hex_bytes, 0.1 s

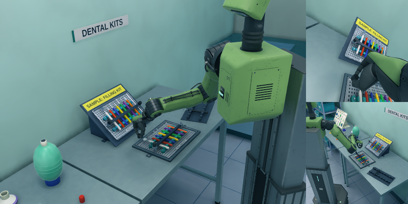R -97 828 1287, -2 100 3, -60 -4 80, 6, tips 15 33 124, 16 63 125, 7 44 67, -10 38 58. Base. Camera 917, -2 45 89, 100 4 0

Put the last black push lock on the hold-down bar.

800800800800800800FFF80080080080080080080080080080080080080080073B
